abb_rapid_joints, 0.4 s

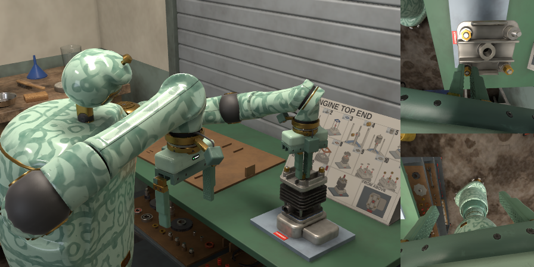R joints 144 49 -99 108 -103 132 -142, 399 -231 346, 0 0 -100, -44 -90 0, 110. L joints 100 32 -69 75 140 -142 -137, 581 222 209, 0 -1 -100, 82 57 -1, 12. Torso joints 282. Base. Camera 647 -1036 833, -24 89 -38, 97 25 -3
T_ROB_R: MoveAbsJ [143.9,49.2,-98.6,107.8,-103.3,132.5,-141.5], vmax, fine, tool0;
T_ROB_R: g_MoveTo 110.0;
T_ROB_L: MoveAbsJ [99.7,31.9,-69.0,74.9,140.3,-142.2,-137.2], vmax, fine, tool0;
T_ROB_L: g_MoveTo 12.1;
Set_torso [281.6];
Set_base [0.0,0.0,0.0];

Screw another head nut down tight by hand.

T_ROB_L: MoveAbsJ [101.5,32.5,-72.3,75.1,139.8,-138.5,-126.8], vmax, fine, tool0;
T_ROB_L: g_MoveTo 27.1;
Set_base [0.0,-0.1,0.0];
